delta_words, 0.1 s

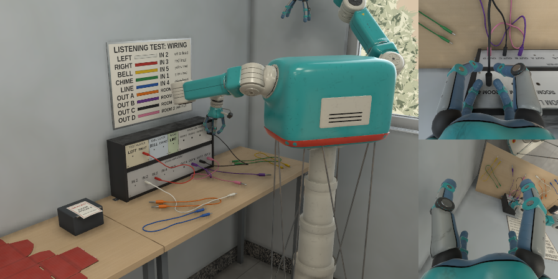R 403 -3 1953, -13 98 12, -91 -7 -40, 126, tips 0 -73 123, 72 0 123, 0 72 123, -72 0 123. L 18 519 1869, -10 99 10, 5 10 -99, 32, tips 0 22 123, 22 0 124, 0 -24 122, -23 0 123. Base. Camera 1485, 0 29 96, 100 1 0

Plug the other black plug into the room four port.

R right 0m500500500 L right 14 up 8 near 30 tipnear 1 ccw 2 open 6t500500500i501500500m500496500r500500501 B500500500
